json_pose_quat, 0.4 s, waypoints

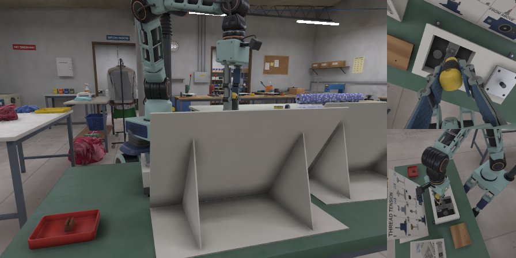R 519 -75 250, 0 0 -100, 14 -99 0, 30. Base. Camera 960 -654 318, -71 68 -20, 69 72 0
{"arm": {"position": [0.519, -0.075, 0.250], "rotation": [0.001, 0.997, 0.071, -0.002], "gripper": 0.030}, "base": [0.000, 0.000, 0.000]}

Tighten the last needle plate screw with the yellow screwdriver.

{"arm": {"position": [0.517, -0.073, 0.249], "rotation": [0.001, 0.852, 0.524, -0.001], "gripper": 0.001}}
